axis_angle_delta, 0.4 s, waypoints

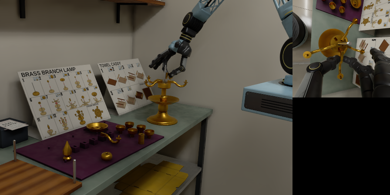R 711 -49 246, 21 33 -92, 92 26 30, 3, tips 0 -13 175, 30 95 177, 0 13 177, -30 94 176. Camera -275 1194 476, 66 -72 -23, -73 -68 5

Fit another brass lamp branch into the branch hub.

position: -0.1 0.2 -0.2; rotation: -0.53 -0.56 -0.64 0.3; gripper: 0.0; thumb: 0.0 1.9 -1.0; index: 0.0 0.0 -0.1; middle: 0.0 -3.0 -1.6; ring: 0.0 0.0 0.0
